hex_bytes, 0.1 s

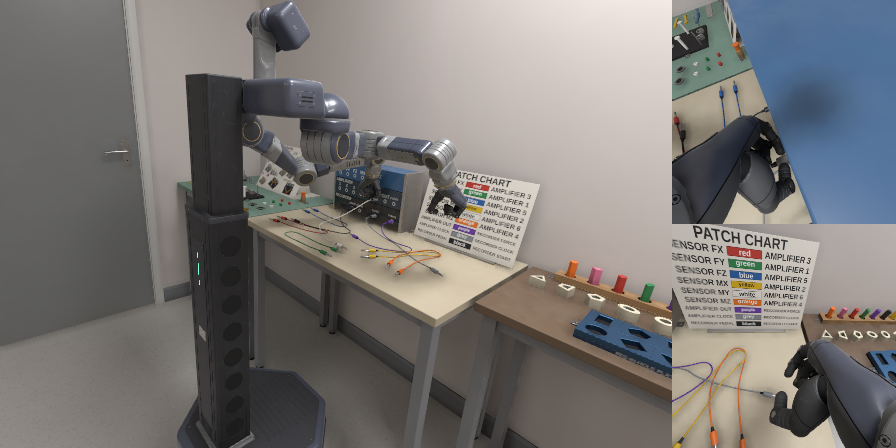R 338 290 1052, -20 91 37, 96 11 26, 12, tips 17 28 106, 17 66 108, 7 44 74, -10 40 66, -21 39 59. L 199 374 1562, 42 90 5, 63 -26 -73, 5, tips 17 -34 105, 18 -62 107, 6 -46 62, -10 -43 55, -22 -42 51. Base. Camera 496, 2 30 95, 100 -6 0

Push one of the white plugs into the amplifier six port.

8DB7DA8FD8027F678DE1280080080080080080080080080080080080080080080079A80170E7EF7F0831E87800800800800800800800800800800800800800800800800800800
